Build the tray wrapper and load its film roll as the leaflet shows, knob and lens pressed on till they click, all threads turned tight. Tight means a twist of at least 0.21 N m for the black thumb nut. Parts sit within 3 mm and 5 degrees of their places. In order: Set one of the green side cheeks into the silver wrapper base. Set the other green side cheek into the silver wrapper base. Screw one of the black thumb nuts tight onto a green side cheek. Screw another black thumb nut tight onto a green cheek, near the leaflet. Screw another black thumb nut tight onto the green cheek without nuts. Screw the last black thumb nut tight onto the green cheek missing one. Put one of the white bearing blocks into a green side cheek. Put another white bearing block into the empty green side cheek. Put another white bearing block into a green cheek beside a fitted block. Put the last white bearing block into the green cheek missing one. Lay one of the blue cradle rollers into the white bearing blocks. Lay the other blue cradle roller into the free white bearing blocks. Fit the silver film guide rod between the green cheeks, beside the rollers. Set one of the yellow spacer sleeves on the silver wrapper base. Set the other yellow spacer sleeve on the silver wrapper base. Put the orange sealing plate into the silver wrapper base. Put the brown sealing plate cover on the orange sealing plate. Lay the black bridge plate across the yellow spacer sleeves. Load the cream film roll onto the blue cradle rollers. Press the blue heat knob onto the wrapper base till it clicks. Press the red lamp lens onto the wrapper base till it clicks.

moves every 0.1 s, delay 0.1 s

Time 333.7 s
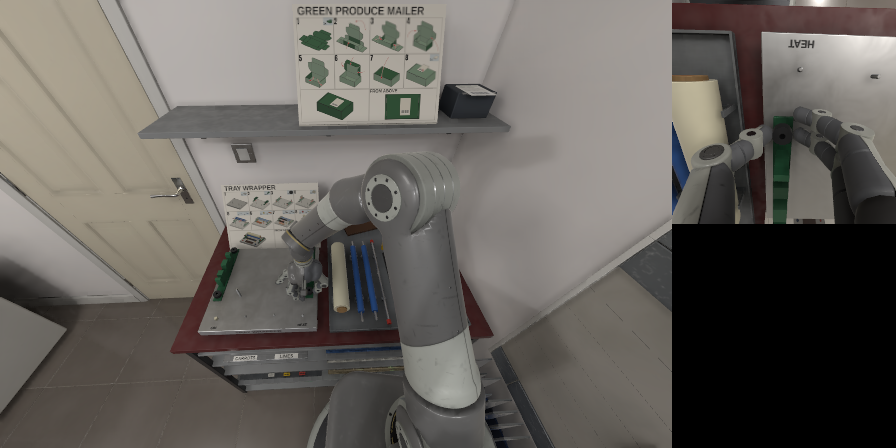C544 R476688357500600500400500494026t500473676i530521678m500523678r470619662e526546313

R499500501500540500500t500512495i500492497m500491497r500492506
R499499500500550500500t500512496i500494498r500492506
R499499501500549500500t500509497i500498499m500493498
R499499501500534500500t500503500i500501501m500498500r500501499
R499499500500514500500t500499500i500504501m500501500r500504497
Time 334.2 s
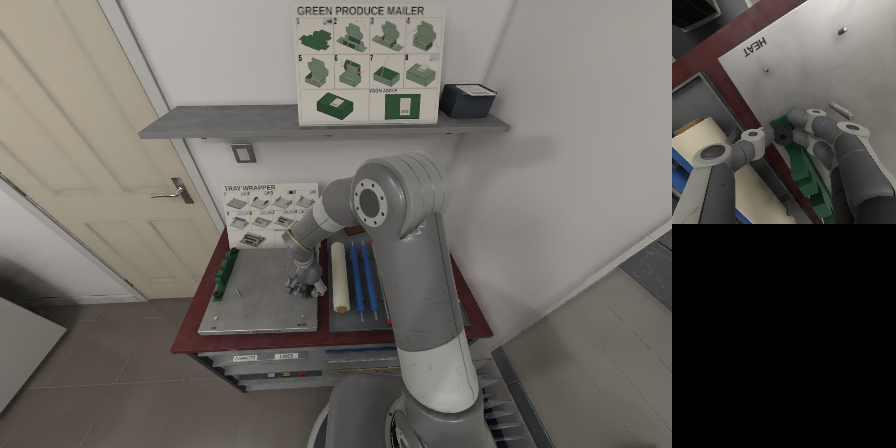C544 R476688357500600500417500555021t500476675i530512674m500520677r470611667e521545310

R499499500500486500500t500498500i500505501m500502500
R499500500500461500500
R501500500500451500500
R501500499500452500500t500499501i500506503m500502501r500510492
R500500500500466500500t500503499i500502502m500499500r500508494
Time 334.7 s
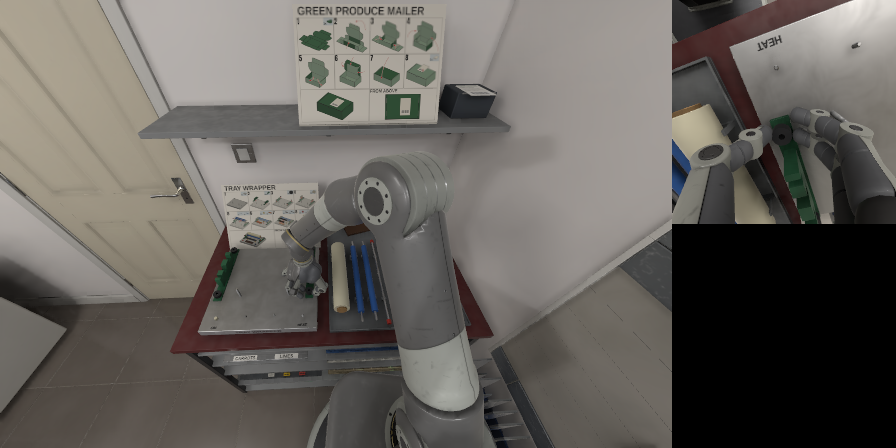C544 R476688357500600500402500522027t500472675i530517676m500522677r470615665e524546312

Rt500508498i500498500m500495499r500501500
R500500500500516500500t500513496i500492497m500491497r500492506
R500500500500540500500t500513496i500492497m500492497r500492506
R499499500500550500500t500512496i500494498m500491497r500492506
R499499500500549500500t500509497m500493498
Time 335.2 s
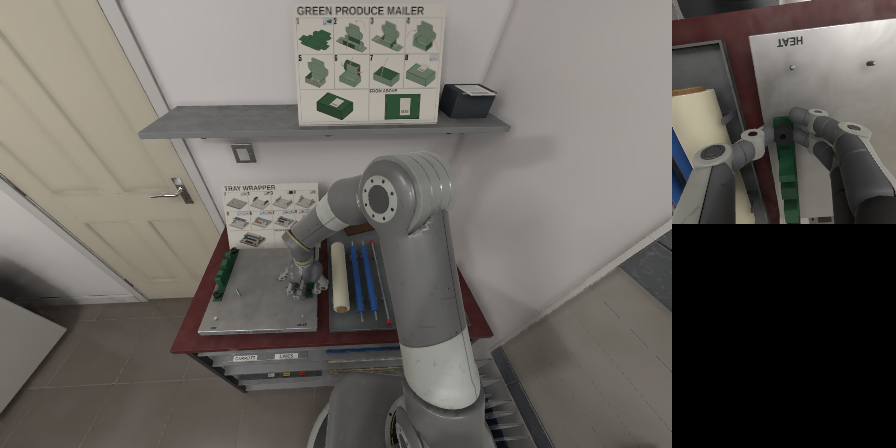C544 R476688357500600500402500521022t500476675i530514675m500521677r470615665e524546312

R499499500500534500500t500503499i500501500m500498499r500501500
R499499500500514500500t500499500i500504501m500501500r500504497
R499500500500486500500t500497500i500506501m500502500
R499500500500461500500
R500500500500451500500
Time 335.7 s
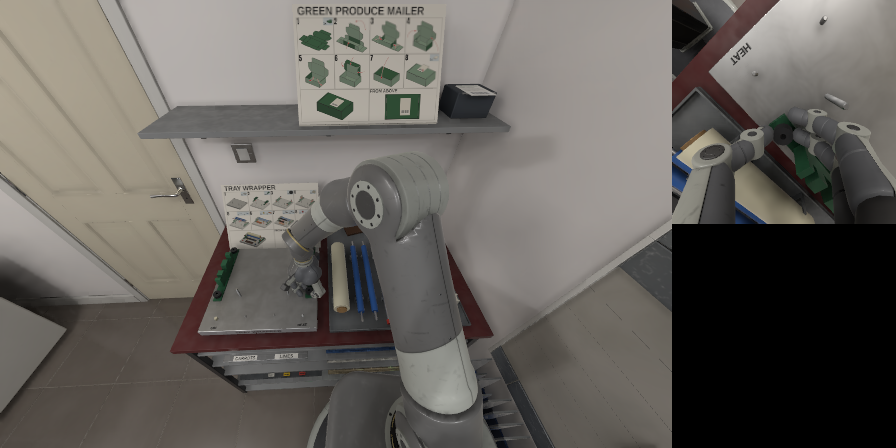C544 R476688357500600500418500557025t500474675i530514675m500522677r470615665e521545310

R500500499500452500500t500499501i500505503m500499501r500509493
R500500500500466500500t500503500i500503502m500499500r500507494
Rt500508498i500498500m500496499r500500499
R500500500500516500500t500513496i500493497m500492497r500492506
R500500500500540500500i500492497
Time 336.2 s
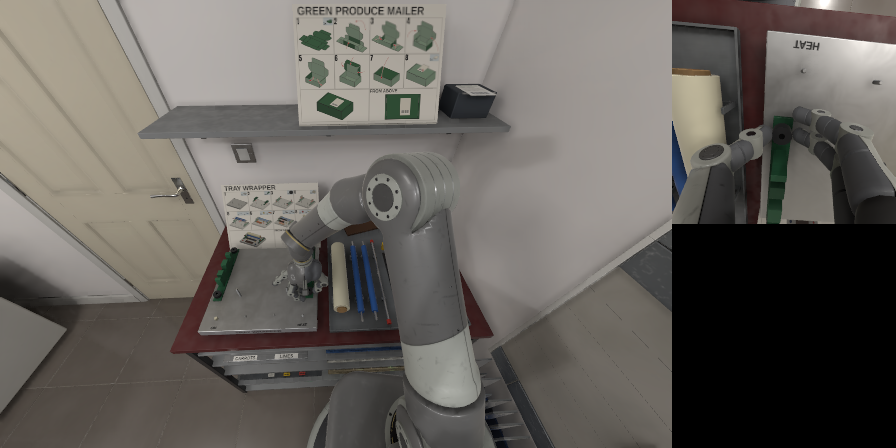C544 R476688357500600500400500492025t500473676i530519677m500522677r470621660e526546313

R499499500500550500500t500512496i500493498m500491497r500492506
R499499500500549500500t500509497i500497499m500493498r500495503
R499499500500535500500t500503499i500502500m500498499r500501499
Rt500499500i500505501m500501500r500505496
R499499500500486500500t500497500i500506501m500502500
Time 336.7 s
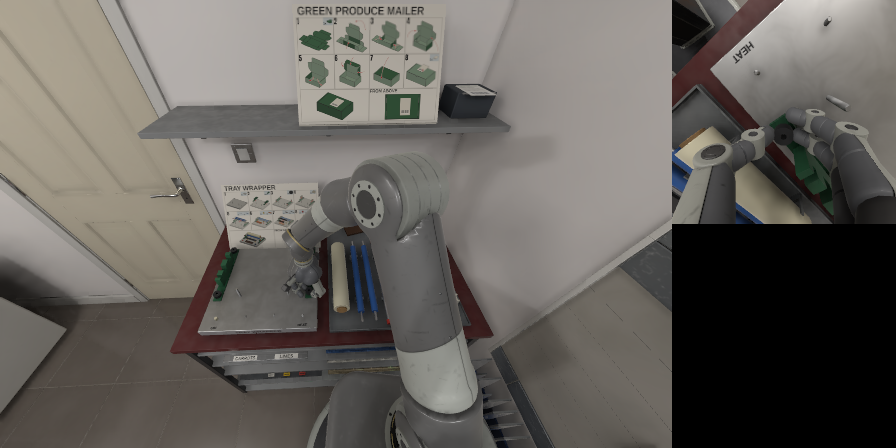C544 R476688357500600499422500563022t500475675i530511674m500521677r470612667e521545310

R499499500500461500500r500503498
R500500500500451500500
R500500499500452500500t500499501i500505503m500499501r500508494
R500500499500467500500t500503499i500503502m500499500r500507495
R500500500500487501500t500508498i500499500m500496499r500499501
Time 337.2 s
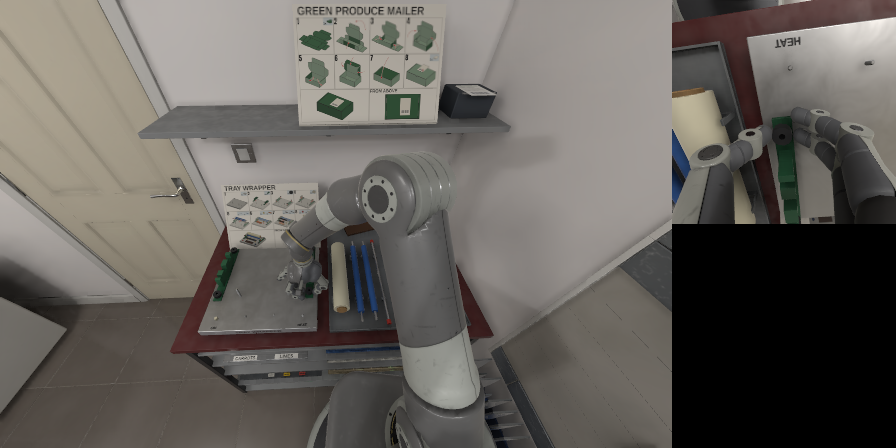C544 R476688357500600500400500504028t500472676i530518676m500523677r470619662e525546313

R500500501500515500500t500513496i500493498m500493498r500492506
R500500501500540500500t500513496i500492498m500493498
R499500501500550500500t500512496i500493498m500492497r500492506
R499499501500549500500t500509497i500497499m500493498r500495504
R499499501500535500500t500502499i500502500m500498499r500501500
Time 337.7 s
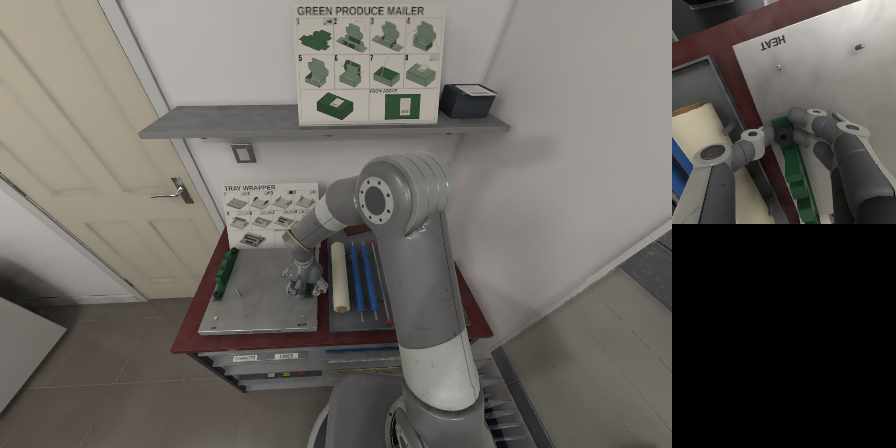C544 R476688357500600499408500539022t500476675i530512675m500521677r470614665e523545311

R499499501500515500500t500499500i500505501m500501500r500504497
R499499501500486500500t500497500i500506501m500502500
R499500500500462500500r500502498
R500500500501451500500
R501500499500452500500t500499501i500505502m500499501r500509493
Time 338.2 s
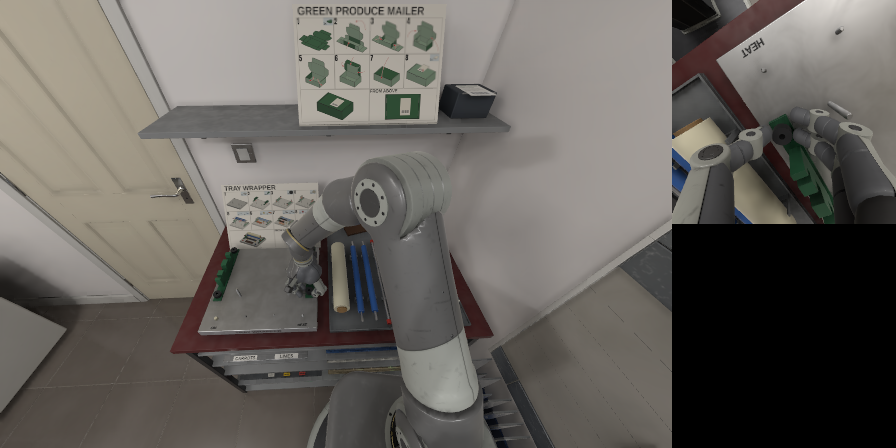C544 R476688358500600499409500541027t500472675i530517676m500523677r470616664e523545311

R500500499500467500500t500502500i500502502m500500501r500507494
R500500501500486500500t500507498i500497500m500496499r500499501
R500500500500515500500t500513496i500492497m500492497r500494505
R500500500500540500500i500492497m500492497r500493505
R499499500500550500500t500512496i500494498m500492497r500494504
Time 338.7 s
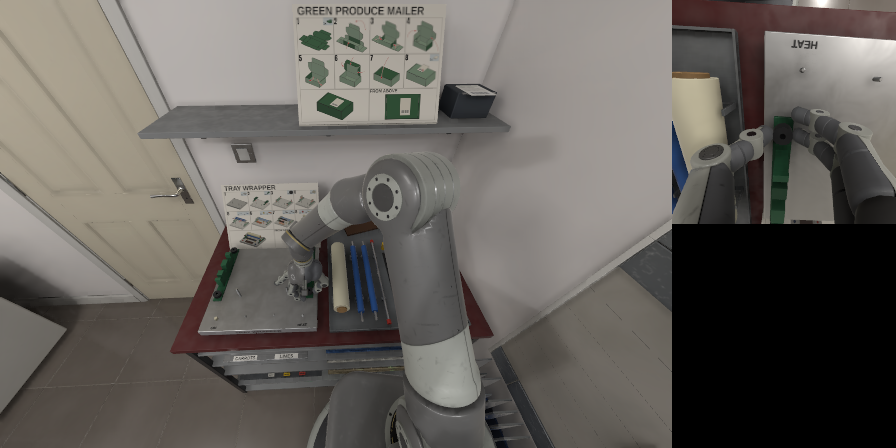C544 R476688357500600500400500502024t500474675i530516676m500521677r470617664e526546313

R499499501500549500500t500508498i500497500m500493499r500498502
R499499501500535500500t500502499i500501500m500498499r500505497
R499499500500519500500t500499500i500504501m500501500r500508494
Rt500498500i500505501m500502500
R499500500500502500500
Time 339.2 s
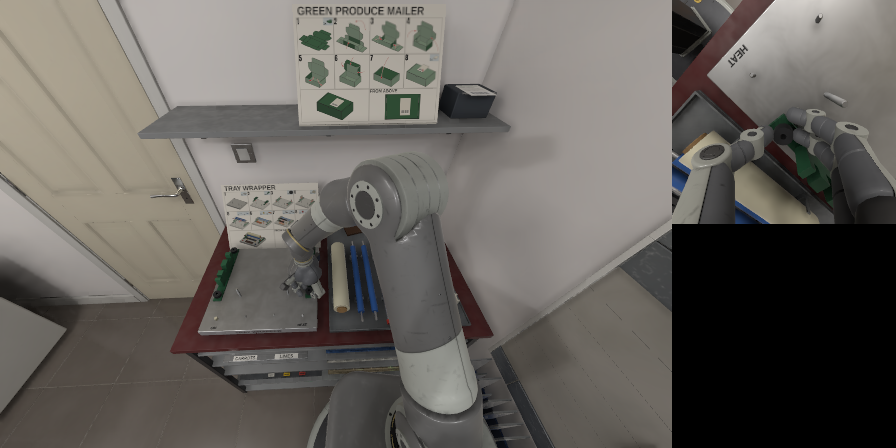C544 R476688358500600500426500567025t500474675i530513675m500522677r470612667e520545309

hold
R500500500
R500500500500496500500i500501500
R500500499500478500500
R500500499500459500500
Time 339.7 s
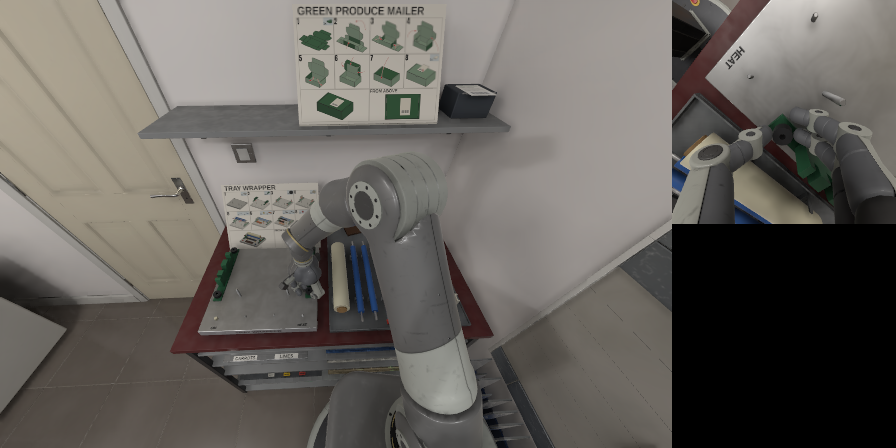C544 R476688358500600500425500566027t500472675i530516676m500523677r470615665e520545309

R501500500500451500500
R500500500500452500500t500503501i500505503m500498501r500509492
R500500500500467500500t500500501
R500500500500487501500t500502500i500502501m500499500r500506495
R500500501500515500500t500507497i500495498m500496498r500497503
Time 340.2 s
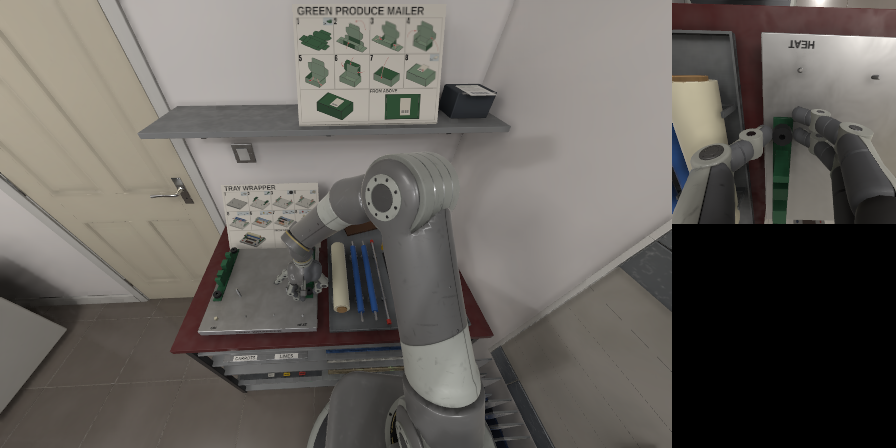C544 R476688357500600500400500494027t500472676i530520678m500522678r470621659e526546313

R500500501500539500500t500512496i500491497m500493497r500493506
R499500500500550500500t500512496i500492497m500492497r500492506
R499499500500549500500t500508497i500497498m500495498r500496503
R499499501500534500500t500502500i500503501m500498500r500502498
R499499500500514500500t500498500i500506502m500501500r500506496
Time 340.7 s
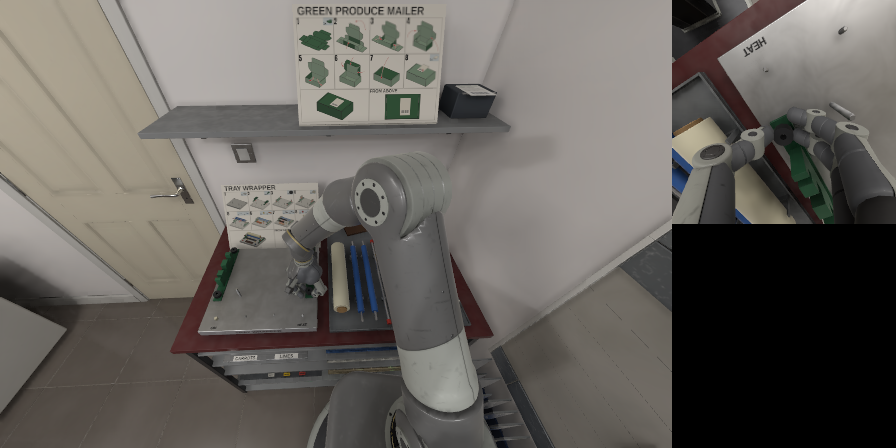C544 R476688357500600500417500555023t500475675i530512675m500521677r470616664e522545310

R499499500500485500500t500497500i500507502m500502500
R499500500500460500500
R500500500500451500500
R501500499500452500500t500499500i500503501m500499500r500503497
R501500499500466500500t500503500i500500501r500502498
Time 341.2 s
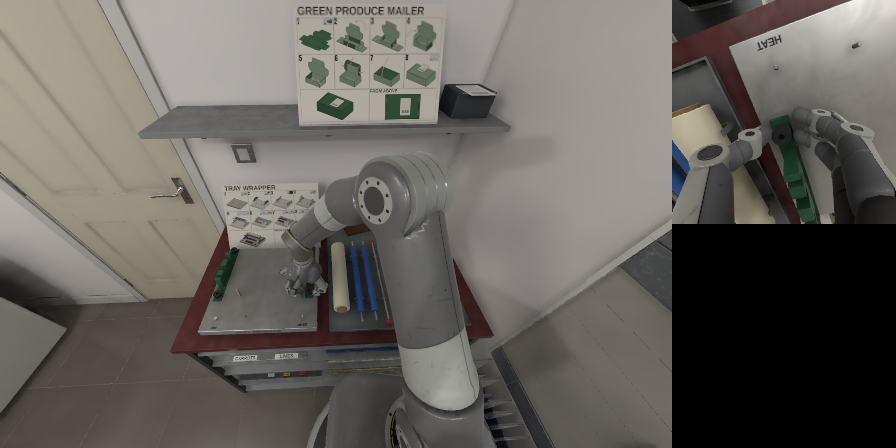C544 R476688357500600500402500522029t500471675i530519677m500523677r470622660e524546312

Rt500507498i500496499m500495499r500498501
R500500501500516500500t500512497i500491498m500492498r500492506
R499500501500540500500t500512496i500492497
R499499501500550500500t500512497i500493498m500491498r500492506
R499499501500549500500t500509497i500497499m500493498
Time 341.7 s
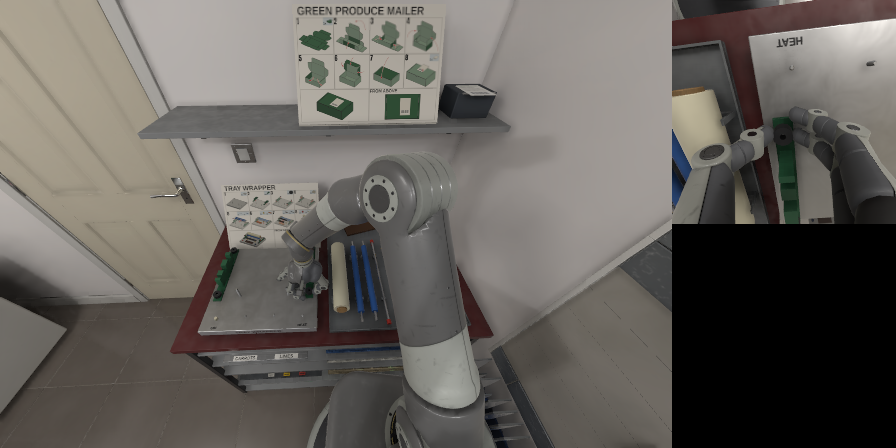C544 R476688357500600499402500521023t500475675i530513676m500521677r470617663e524546312

R499499501500534500500t500503499i500501501m500498499r500501499
R499499500501514500500t500499500i500505502m500501500r500505497
R500500500501485500500t500497500i500506501m500502500
R500500500500460500500
R500500500500451500500r500501498
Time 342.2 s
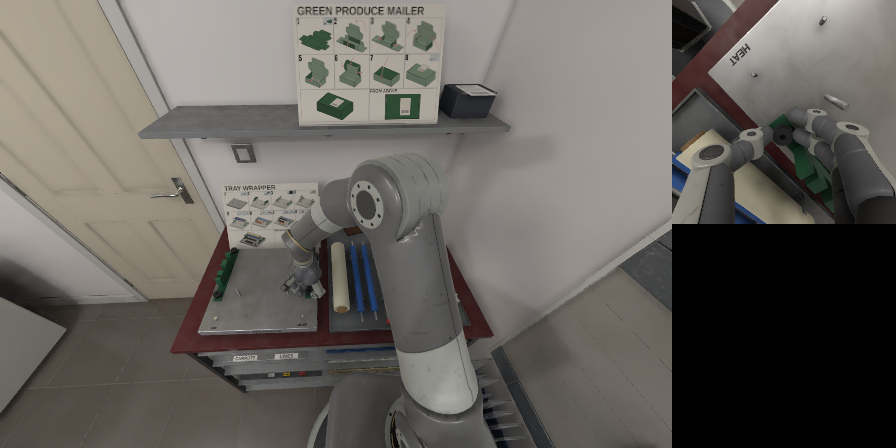C544 R476688357500600500417500557026t500473675i530515676m500522677r470618663e522545310

R500500500500452500500t500499501i500504502m500501501r500506494
R500500499500466500500t500503500i500502502m500498500r500505495
Rt500508498i500498500m500494499r500498502
R500500500500516500500t500513496i500492497m500491497r500494505
R499500501500540500500i500492497m500492497r500492506
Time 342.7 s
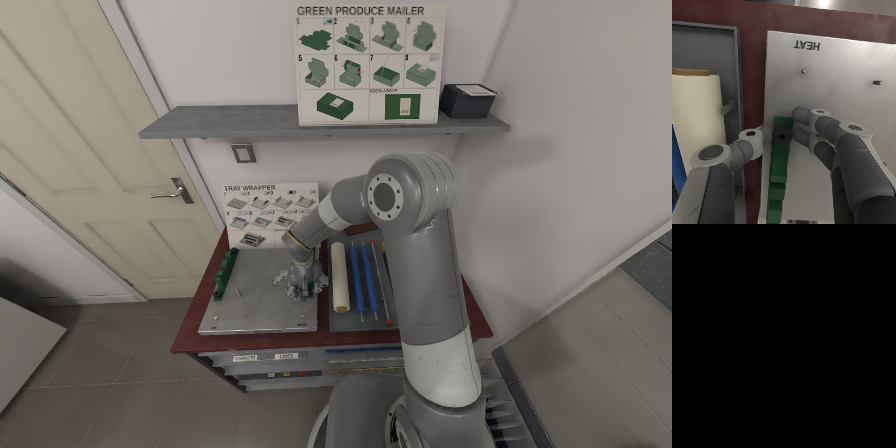C544 R476688357500600500400500492025t500473675i530518678m500522678r470622659e527546313

R499499501500550500500t500512496i500493498m500491497r500492506
R499499501500549500500t500508497i500497499m500493498r500495503
R499499500500534500500t500503499i500501500m500498499r500501499
R499499500500514500500t500499500i500505501m500501500r500505496
R500499500500486500500t500497500i500506501m500502500
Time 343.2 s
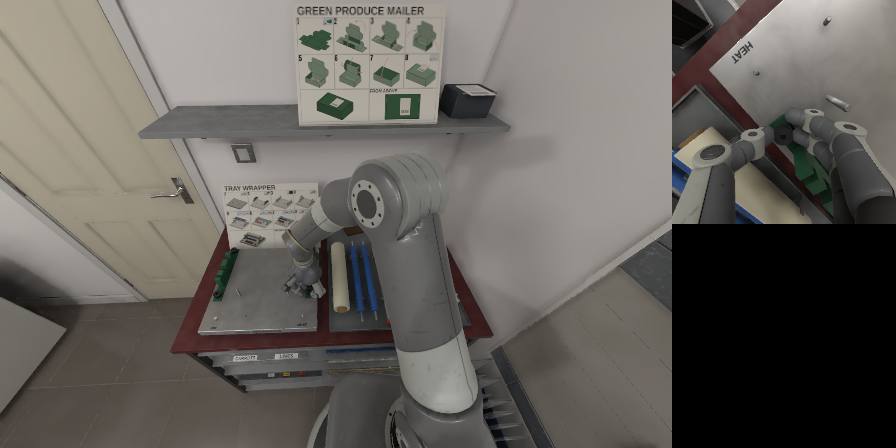C544 R476688357500600500422500563023t500475675i530510674m500521677r470612666e521545310

R500500500500461500500i500505501m500502500r500503498
R500500500500451500500
R500500500500452500500t500499501i500505503m500501501r500508494
R500500500500467500500t500503500i500503502m500498500r500506496
R500500500500486500500t500507499i500498500m500494499r500498502
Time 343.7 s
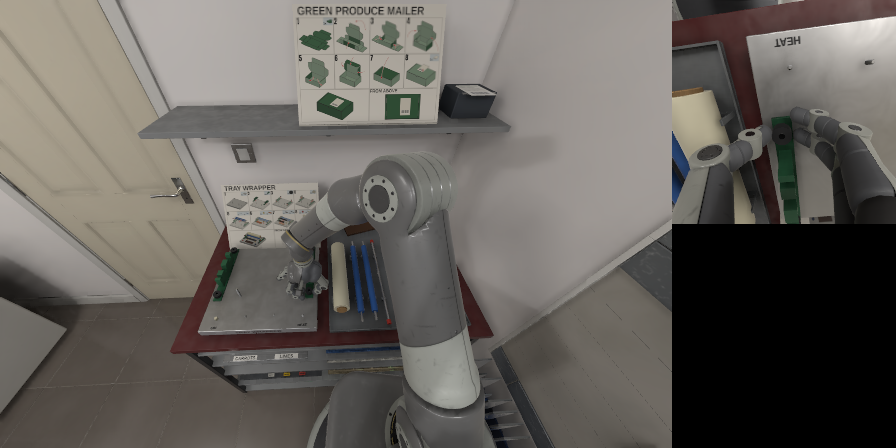C544 R476688357500600500400500504028t500472675i530517676m500524678r470620661e526546313

R500500500500515500500t500512496i500492497m500490497r500493506
R500500500500540500500t500512496i500491497r500491508
R499500500500550500500t500512496i500493498m500492497r500493505
R499499500500549500500t500508498i500498500m500494498r500496503
R499499500500535500500t500502500i500502501m500498500r500502499
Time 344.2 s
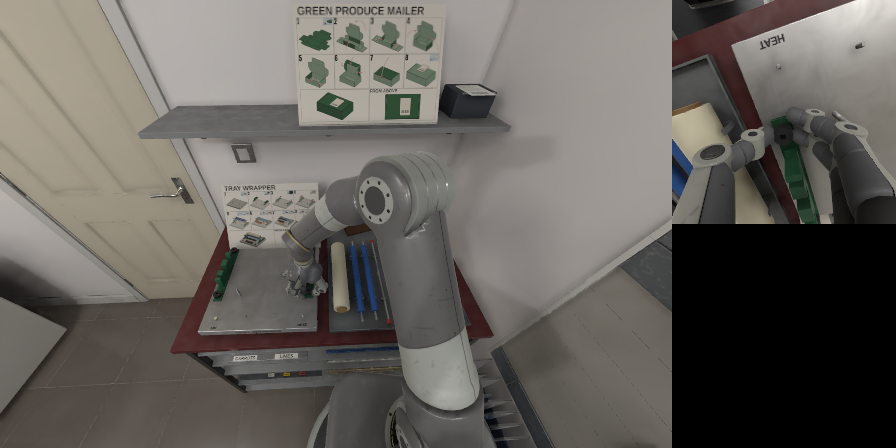C544 R476688358500600500408500539021t500476675i530510675m500520677r470613667e523546311

Rt500499500i500505501m500501500r500504497
R499499500500485500500t500497500i500506501m500502500
R499500499500461500500
R500500499500451500500r500503498
R501500500500452500500i500504502r500511490
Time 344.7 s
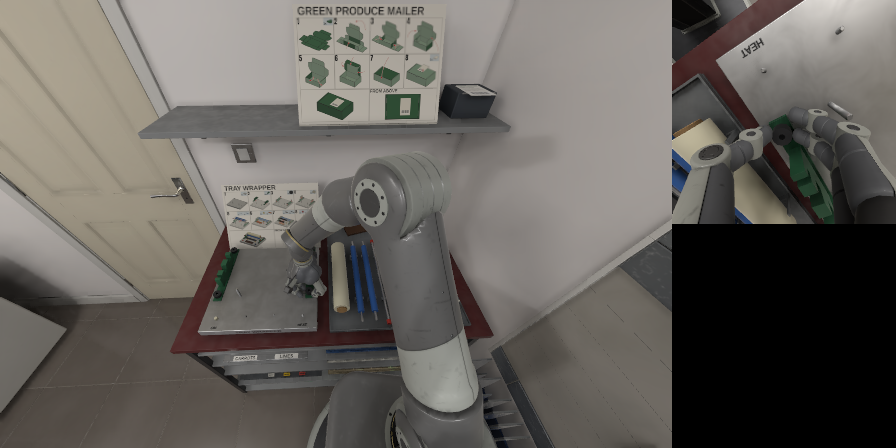C544 R476688357500600500409500541027t500472675i530515676m500522677r470613667e523545311

R501500501500466500500t500504499i500501501m500498500r500510492
R500500500t500508498i500499500m500494499r500503497
R500500500500515500500t500512496i500492497m500491497r500492506
R499500500500540500500t500511496i500492497r500492506
R499500500500550500500t500511497i500493498m500492498r500492506
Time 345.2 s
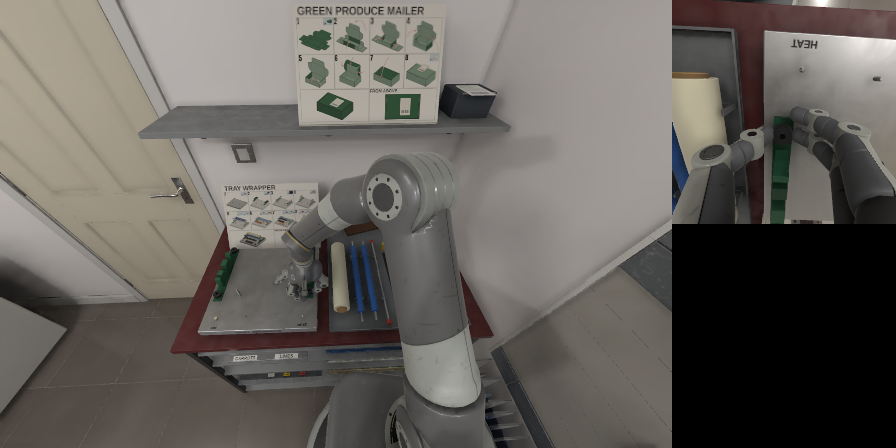C544 R476688357500600500400500502022t500475675i530515676m500520677r470619662e526546313

R499499500500549500500t500508498i500498500m500494499
R499499500500535500500t500502500i500502501m500498500r500501500
Rt500499500i500504501m500501500r500504497
R499500500500485500500t500497500i500506501m500502500
R499500499500461500500r500504496
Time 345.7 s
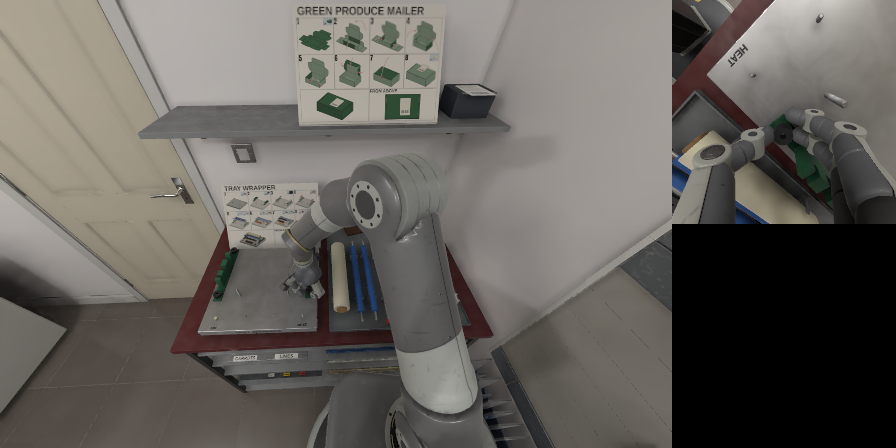C544 R476688358500600500424500565023t500475675i530511675m500521678r470616665e521545310

R500500500500451501500r500505496
R501500500500452501500t500499500i500504502r500513490
R501500500500466500500t500503499i500501501m500498499r500510491
Rt500508498i500499499m500494498r500505496
R499500500500515500500t500513496i500494497m500491497r500497502
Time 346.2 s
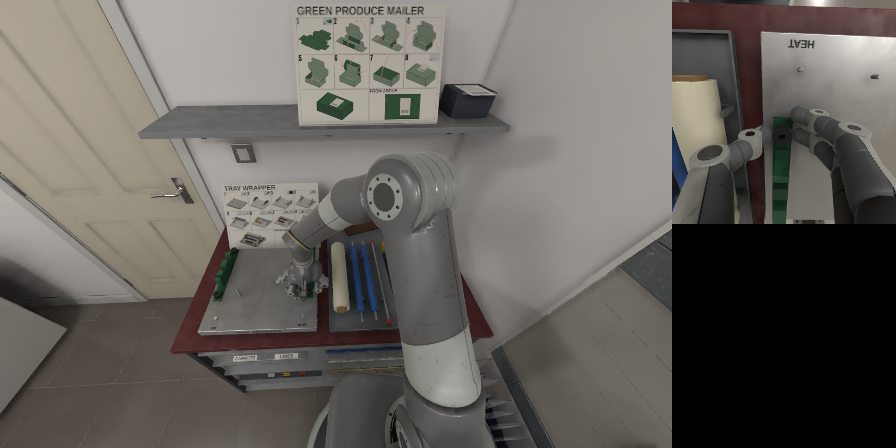C544 R476688357500600500400500494027t500472675i530517677m500522677r470619662e527546313

R500500501500540500500i500492498m500492498r500494505
R499500501500550500500r500492506
R499499501500549500500t500507498i500498500m500494498r500495504
R499499501500534500500t500502499i500502500m500498499r500501499
R499500500500518500500t500499500i500505500m500501500r500505496
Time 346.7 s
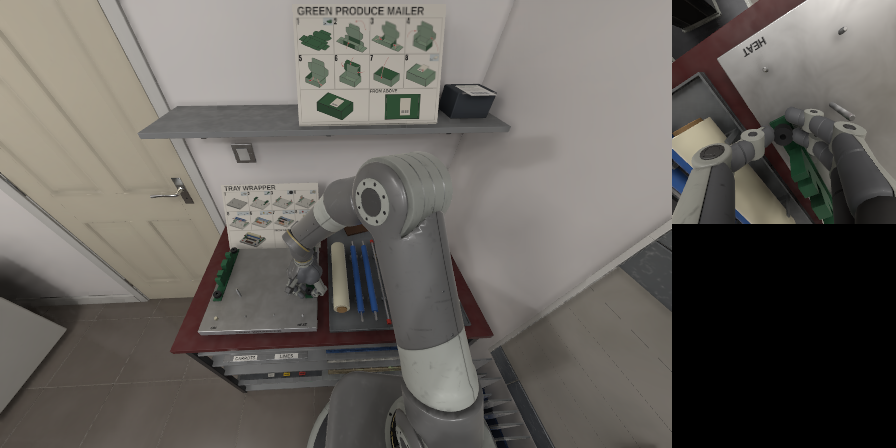C544 R476688358500600500417500555021t500476674i530509675m500520677r470612667e522545310

R500500500500507500500t500498500i500505500m500502500
Rr500505496
hold
hold
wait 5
R501500500500478500500
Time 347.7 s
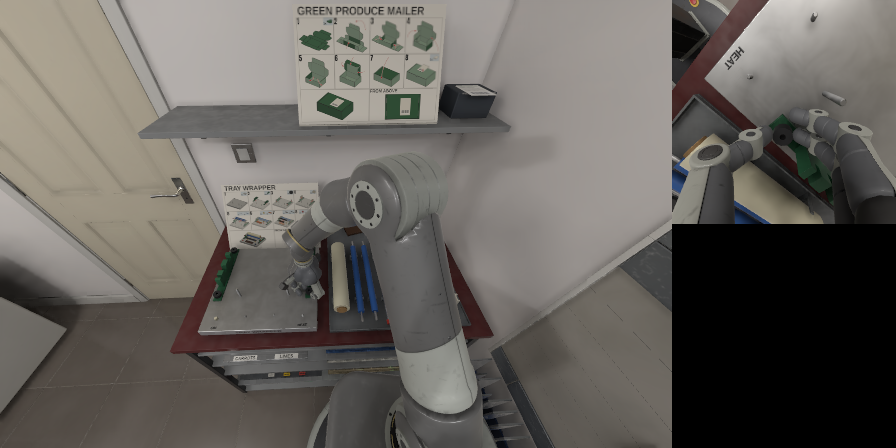C544 R476688358500600500427500568026t500473675i530515675m500522677r470614666e521545310

R500500499500456500500
R500500499500450500500
R500500500500452500500t500497501i500507503m500499501r500511491
R500500500500466500500t500502500i500503502m500499500r500509492
Rt500508498i500498500m500495499r500504497
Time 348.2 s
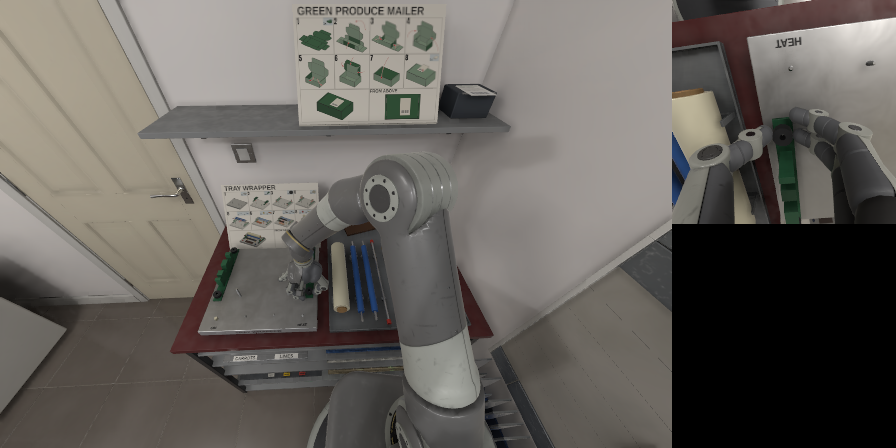C544 R476688357500600500400500504027t500472675i530516676m500522677r470616665e526546313

R500500500500516500500t500513496i500492497m500492497r500496503
R500500500500540500500i500492498m500492498r500493505
R499499500500550500500t500510497m500491498r500492506
R499499500500549500500t500507498i500498500m500493498r500496503
R499499501500534500500t500502499i500501500m500498499r500502499
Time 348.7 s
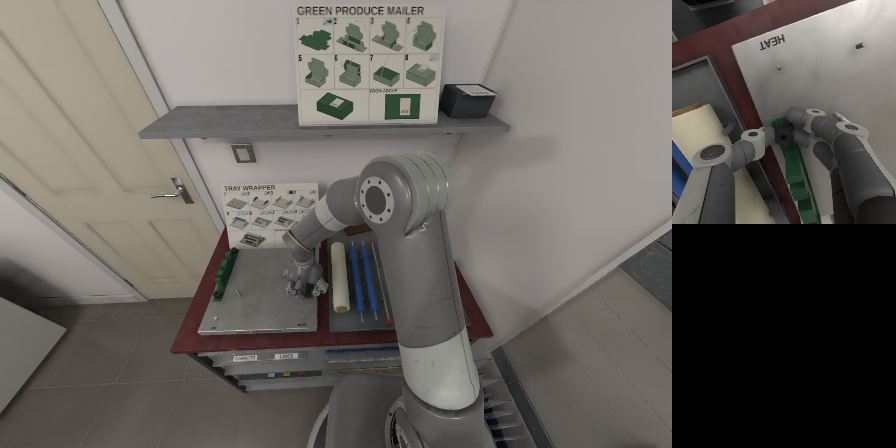C544 R476688357500600499408500540021t500476674i530511675m500521677r470613666e523546311

Rt500499500i500504500m500501500r500505496
R500500500500485500500t500498500i500505501m500502500r500504497
R500500499500461500500
R500500499500450500500i500502500
R500500500500452500500t500498501i500506503m500501501r500508493
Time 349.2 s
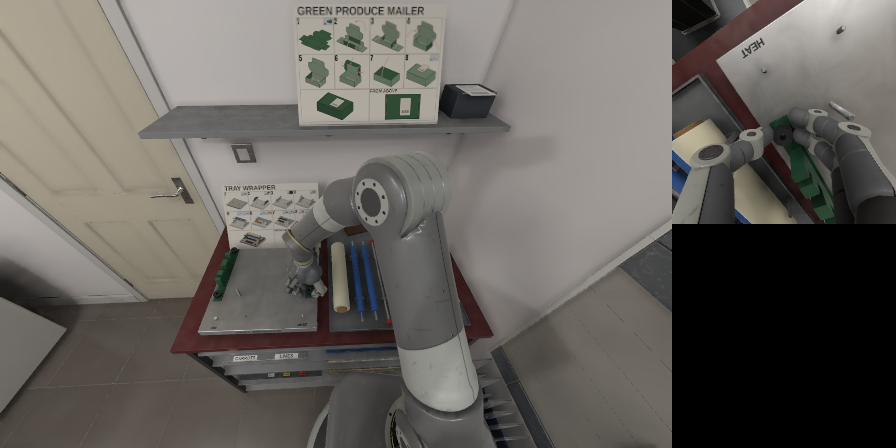C544 R476688357500600499409500541026t500474675i530515675m500523677r470616664e523546311

R500499501500467500500t500503500i500502502m500497500r500506495
R500500500500486500500t500508498i500498500m500493498r500500499
R500500500500515500500t500513496i500492497m500490497r500492506
R500500500500540500500i500492497
R499500500500550500500i500494498m500491497r500492506
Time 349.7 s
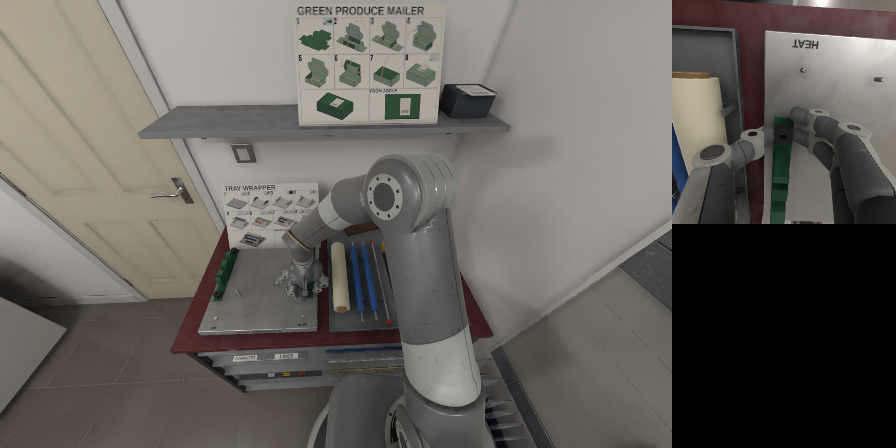C544 R476688357500600499400500502021t500476675i530515676m500521677r470618662e526546313

R499499500500549500500t500507498i500498500m500493498r500495503
R499499500500534500500t500502499i500501500m500498499r500501499
R499500500501514500500t500499500i500504501m500501500r500505496
R499500500500485500500t500498500i500505501m500502500
R500500499500461500500t500498500i500505501m500502500r500503498
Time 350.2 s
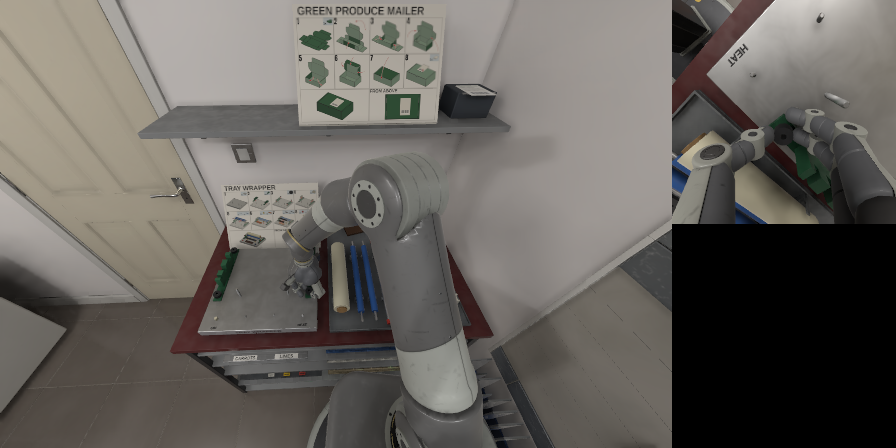C544 R476688357500600500424500565023t500475675i530511675m500521677r470613665e521545310

R500500500500451500500
R500500500500451500500t500498501i500505503m500501501r500509493
R500500500500466500500t500503500i500501502m500497500r500506496
Rt500509498i500497499m500493498r500497502
R500500500500516500500t500513496i500493497m500490497r500492506
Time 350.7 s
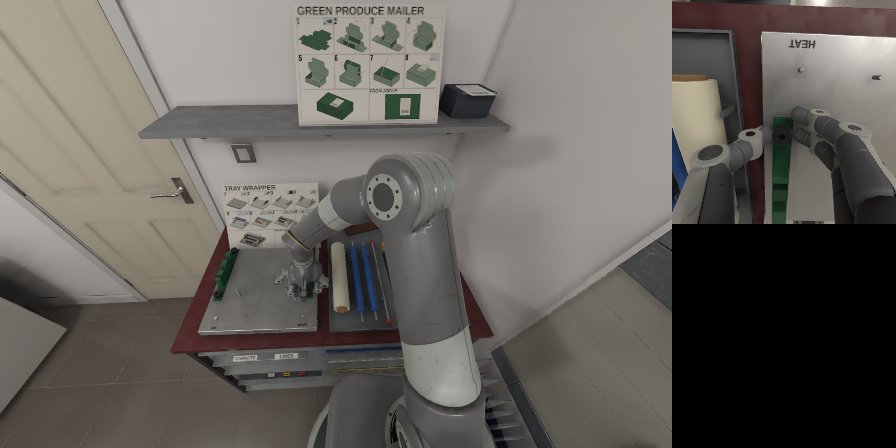C544 R476688357500600500400500494027t500473675i530518678m500523678r470622659e527547314

R500500500500540500500i500492497r500492506
R499499500500549500500t500510497m500492498r500492506
R499499500500548500500t500507498i500498500m500494498r500495504
R499499501500535500500t500502499i500502500m500498499r500501499
Rt500499500i500504501m500501500r500505496
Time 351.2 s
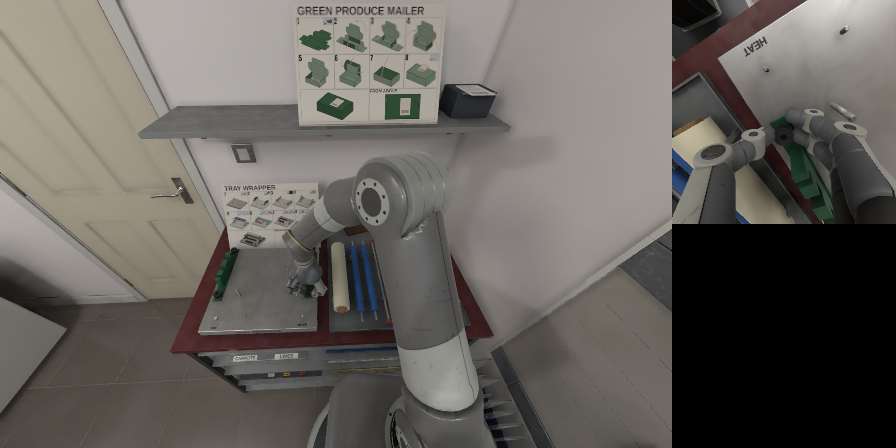C544 R476688357500600499417500555021t500476675i530509675m500521677r470611668e522545311

R500499500500485500500t500498500i500505501m500502500
R500500499500461500500t500498500i500505501m500502500
R500500499500451500500i500503500m500502500
R500500500500451500500t500498501i500505503m500501501r500509493
R500500500500466500500t500504499i500500501m500497499r500506495
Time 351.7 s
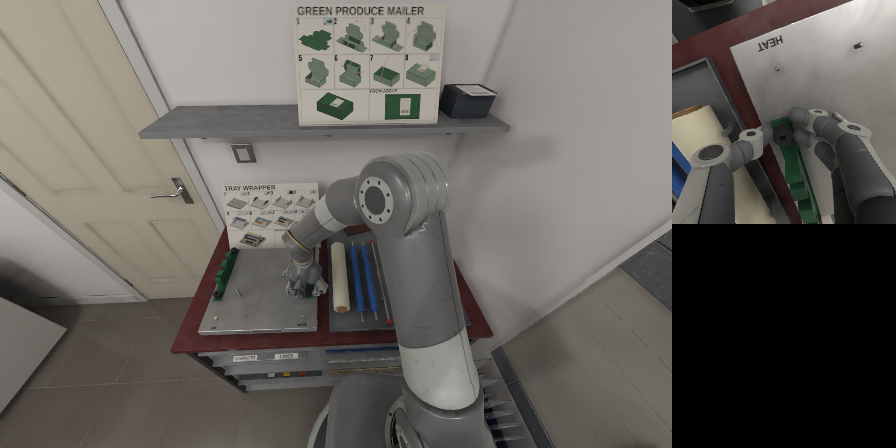C544 R476688357500600500402500522027t500473675i530515676m500523677r470616664e525546312

R500500500t500509497i500498499m500493498r500498502
R500500500500516500500t500513496i500493497m500490497r500492506
R500500500500540500500i500493498r500492506
R499499500500549500500m500492498r500492506
R499499501500548500500t500507498m500494499r500495503
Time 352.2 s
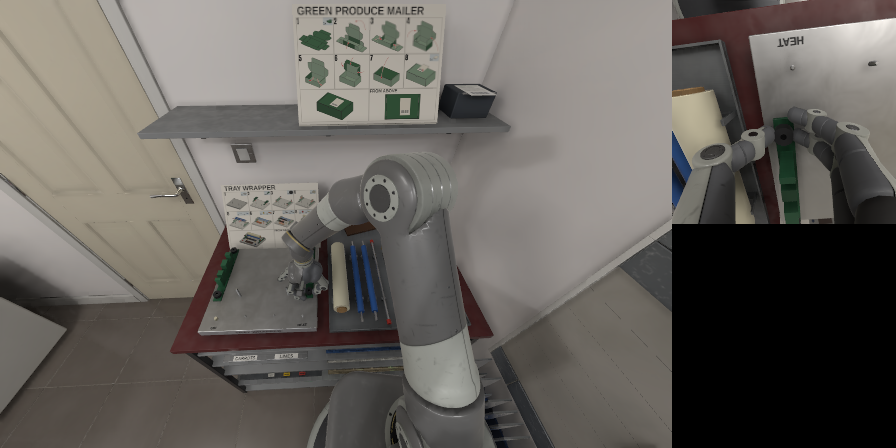C544 R476688357500600500402500521021t500476674i530512675m500521677r470615665e525546312

R499499501500534500500t500502499i500501500m500498499r500501499
R499499500500515500500t500499500i500504501m500501500r500505497
R500500500500486500500t500498500i500506501m500502500
R500500500500460500500
R500500500500450500500r500500499
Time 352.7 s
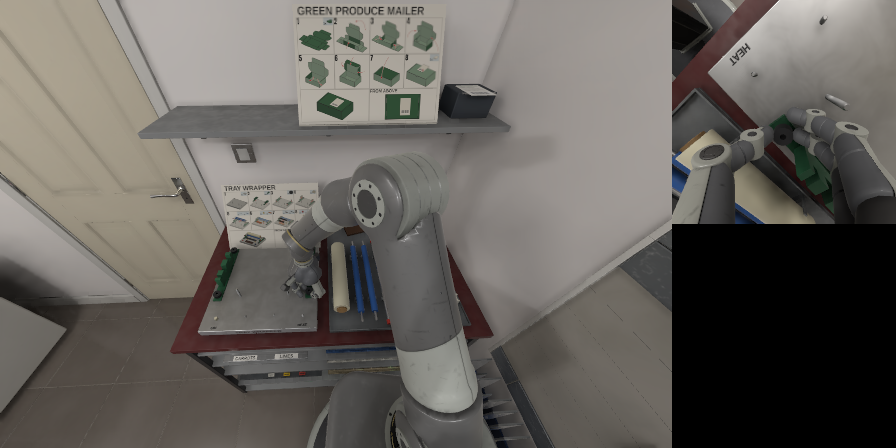C544 R476688357500600499418500557024t500474675i530513675m500522677r470616664e522545311

R500500500500452500500t500498501i500507503m500499501r500508493
R500500500500467501500t500503500i500501502m500498500r500508493
R500500500500486501500t500508498i500496499m500494498r500505496
R500500500500515500500t500513496i500490497m500491497r500497503
R500500500500540500500r500493506
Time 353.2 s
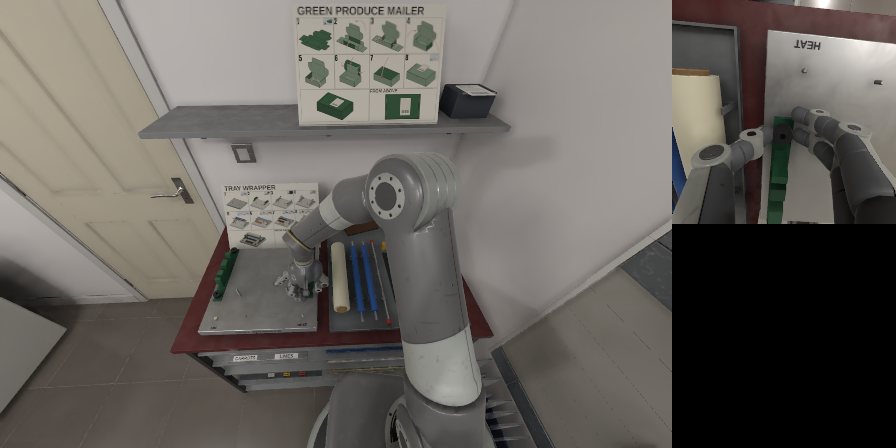C544 R476688357500600500400500491023t500474675i530517677m500521677r470620661e527547314

R499499500500550500500m500492498r500492506
R499499500500549500500t500507498i500499500m500494499r500495503
R499499500500535500500t500502499i500501500m500498499r500502498
Rt500499500i500503501m500501500r500507495
R499500500500485500500t500498500i500504501m500502500r500506496
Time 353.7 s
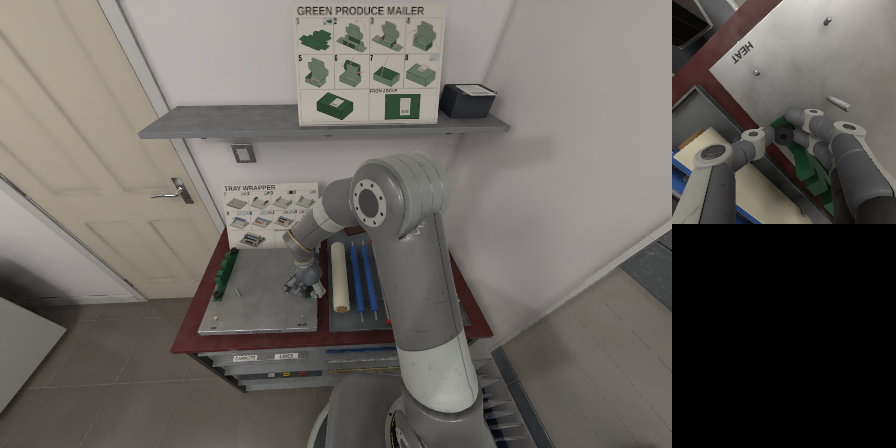C544 R476688357500600500423500564022t500476675i530510675m500521677r470608670e522545310

R500500500500461500500t500497500i500505501m500502500r500507495
R500500500500451500500i500503500r500504497
R500500500500451500500t500498501i500505502m500501501r500510491
R500500500500466500500t500503500i500501501m500498500r500508493
R500500500500487500500t500508498i500501500m500494499r500503497
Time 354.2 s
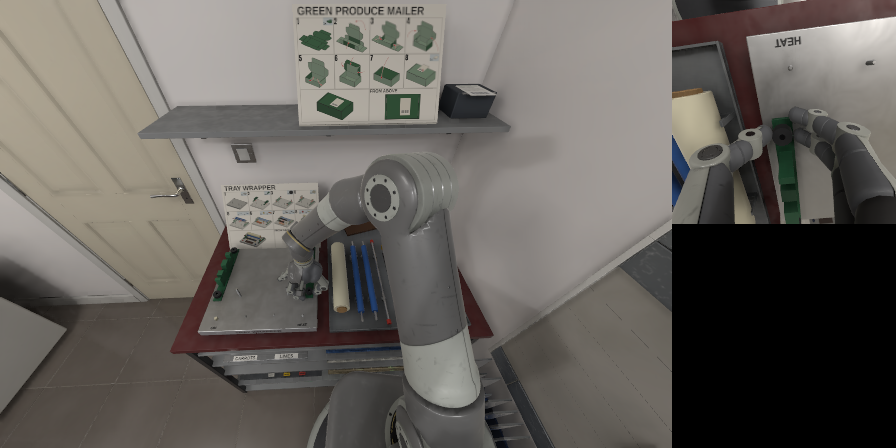C544 R476688357500600500400500503028t500472675i530515676m500524678r470617663e526546314

R500500499500515500500t500513496i500495498m500491497r500498502
R500500500500540500500t500512496i500491497m500492497r500494505
R499499500500550500500t500509497i500493498r500494504
R499499500500549500500t500506498i500497499m500495498r500496503
R499499500500534500500t500502500i500503501m500498500r500501499
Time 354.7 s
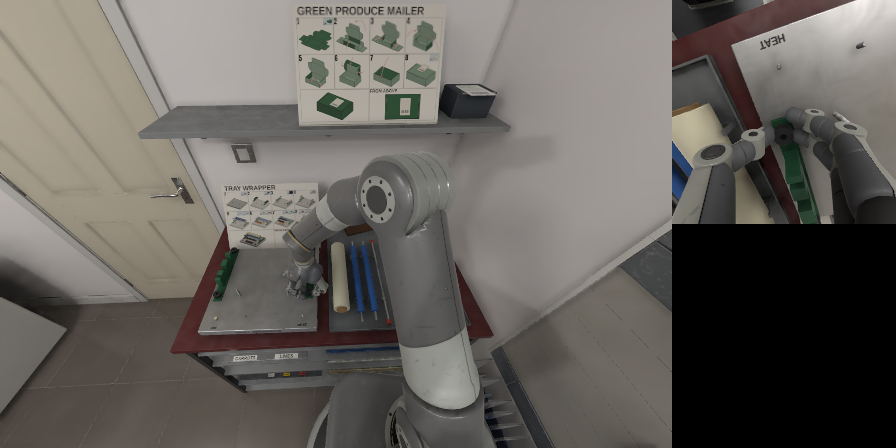C544 R476689357500600500408500539021t500476675i530509675m500521677r470613666e524546312

R499499500500518500500t500499500i500505501m500501500r500505497
R500499500500508500500t500498500i500507501m500502500
Rt500498500m500502500
R500500500
hold
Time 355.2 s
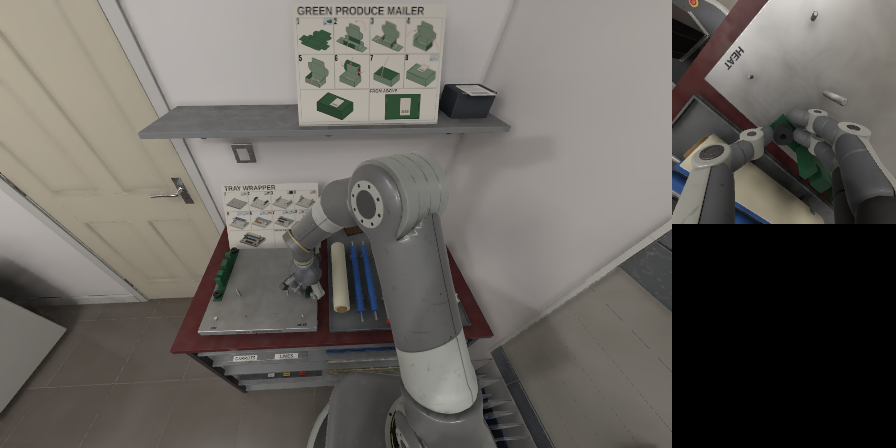C544 R476688357500600500427500568026t500474675i530515676m500523677r470616665e521545310

R500500500500496500500
R500500500500478500500
R500500500500459500500
R500500499500450500500
R500500499500452500500t500499501i500505503m500498501r500509492
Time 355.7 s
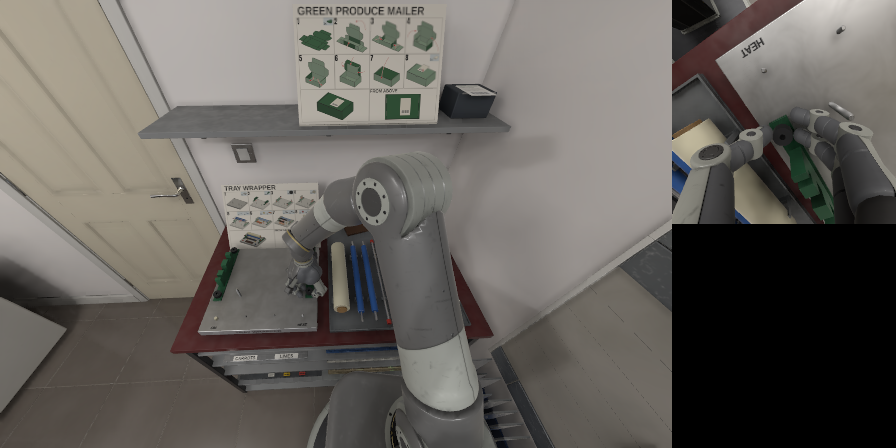C544 R476688357500600500409500541027t500473675i530516676m500523677r470615665e523546312

R500500500500467500500t500502500i500503502m500499500
R500500500500486500500t500507498i500498500m500495499r500504496
R500500500500515500500t500513496i500492497m500491497r500498502
R500500500500540500500t500513496i500491497m500491497r500494504
R499499500500550500500m500491497r500494504
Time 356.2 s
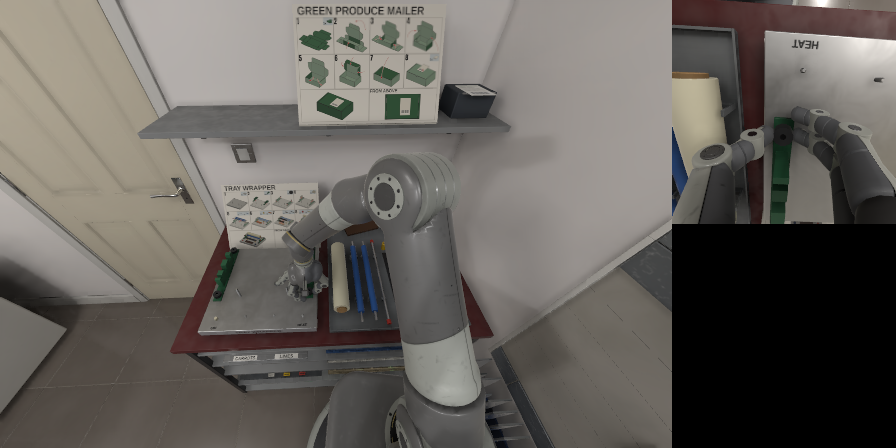C544 R476689357500600500400500502022t500475675i530516676m500521677r470617664e526547314

R499499501500549500500t500508498i500498500m500493498r500496503
R499499501500534500500t500502499i500502500m500498499r500501499
R499499500500514500500t500499500i500504501m500501500r500503498
R499500500500486500500t500498500i500505501m500502500r500504497
R500500500500461500500t500498500i500505501m500502500r500502499
